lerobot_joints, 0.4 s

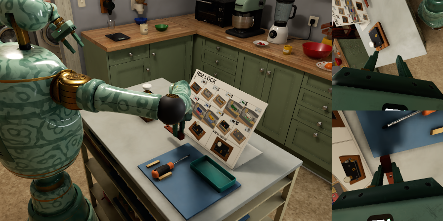R joints 87 75 -99 106 -122 89 -64, 409 -415 73, 1 1 -100, -93 36 0, 24. L joints -42 116 69 123 141 -72 -80, 404 180 348, 24 -52 -82, -35 74 -57, 50. Torso joints 388. Base. Camera -457 -935 797, 71 48 -52, 56 -83 0
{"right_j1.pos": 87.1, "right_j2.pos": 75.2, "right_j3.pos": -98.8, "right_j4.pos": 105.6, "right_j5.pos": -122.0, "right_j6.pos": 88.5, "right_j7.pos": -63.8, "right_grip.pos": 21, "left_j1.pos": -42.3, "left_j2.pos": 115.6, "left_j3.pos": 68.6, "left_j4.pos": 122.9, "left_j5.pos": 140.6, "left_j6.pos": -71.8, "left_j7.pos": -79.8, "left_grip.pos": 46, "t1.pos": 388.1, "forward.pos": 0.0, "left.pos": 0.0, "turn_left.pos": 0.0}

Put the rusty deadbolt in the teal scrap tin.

{"right_j1.pos": 88.0, "right_j2.pos": 87.2, "right_j3.pos": -97.2, "right_j4.pos": 101.4, "right_j5.pos": -119.6, "right_j6.pos": 90.7, "right_j7.pos": -81.4, "right_grip.pos": 0, "left_j1.pos": -42.3, "left_j2.pos": 115.6, "left_j3.pos": 68.6, "left_j4.pos": 122.9, "left_j5.pos": 140.6, "left_j6.pos": -71.8, "left_j7.pos": -79.8, "left_grip.pos": 46, "t1.pos": 388.2, "forward.pos": 0.0, "left.pos": 0.0, "turn_left.pos": 0.0}
